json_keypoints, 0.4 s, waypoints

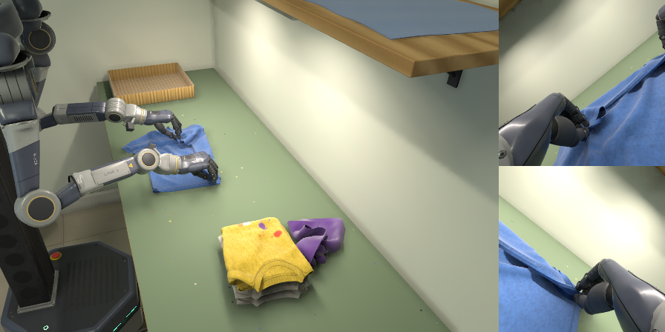R 561 -173 807, 51 8 -86, 85 13 52, 0, tips 15 38 125, 22 50 126, 3 49 125, -13 47 122, -28 49 110. L 490 105 816, 50 -1 -86, -86 2 -50, 0, tips 14 -39 125, 21 -51 125, 3 -49 126, -13 -47 122, -28 -49 109. Base. Camera 370 -1225 1563, 24 79 -56, 96 -28 1
{"right": {"points": [499.3, -182.3, 910.0, 552.1, -173.9, 802.1, 569.0, -171.3, 812.4], "thumb": [15.3, 37.7, 124.6], "index": [22.2, 50.3, 125.6], "middle": [3.4, 48.7, 125.1], "ring": [-12.8, 47.0, 121.8], "little": [-27.9, 49.1, 109.6]}, "left": {"points": [430.0, 105.9, 919.4, 481.9, 105.1, 810.7, 499.1, 104.7, 820.8], "thumb": [13.8, -38.7, 124.8], "index": [20.5, -51.2, 125.5], "middle": [3.0, -48.7, 125.9], "ring": [-12.9, -47.0, 121.9], "little": [-27.9, -49.1, 109.1]}, "base": [0.0, 0.0, 0.000]}

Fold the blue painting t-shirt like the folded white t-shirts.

{"right": {"points": [501.8, -182.1, 911.2, 553.0, -174.1, 802.5, 570.0, -171.4, 812.6], "thumb": [15.8, 42.2, 122.1], "index": [20.7, 52.7, 125.1], "middle": [4.4, 54.2, 124.6], "ring": [-12.8, 56.0, 121.7], "little": [-28.9, 56.2, 109.6]}, "left": {"points": [429.8, 106.0, 917.3, 481.9, 105.1, 808.7, 499.1, 104.7, 818.8], "thumb": [15.8, -42.7, 122.3], "index": [20.5, -53.7, 124.5], "middle": [4.0, -53.7, 124.9], "ring": [-13.4, -57.0, 122.4], "little": [-28.9, -56.6, 110.1]}, "base": [0.1, 0.0, 0.000]}
